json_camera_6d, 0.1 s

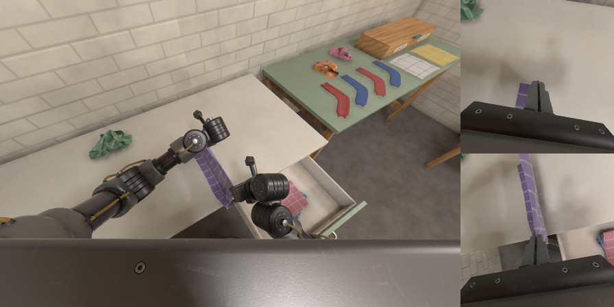R 18 134 634, -42 22 88, 84 -28 47, 2. L -125 -67 765, -38 5 92, 86 -36 37, 2. Base. Head 0 57. Camera 1527, 0 -54 -84
{"right": {"position": [0.018, 0.134, 0.634], "rotation": [-0.350, -0.934, 0.071, 0.839, -0.279, 0.468], "gripper": 0.002}, "left": {"position": [-0.125, -0.067, 0.765], "rotation": [-0.349, -0.932, -0.097, 0.856, -0.360, 0.370], "gripper": 0.002}, "base": [0.000, 0.000, 0.000], "head": [0.002, 0.999]}

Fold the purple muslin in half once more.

{"right": {"position": [0.035, 0.133, 0.651], "rotation": [-0.358, -0.929, 0.094, 0.834, -0.273, 0.479], "gripper": 0.000}, "left": {"position": [-0.109, -0.068, 0.781], "rotation": [-0.349, -0.933, -0.089, 0.856, -0.356, 0.374], "gripper": 0.000}, "base": [0.000, 0.000, 0.000], "head": [0.002, 0.999]}
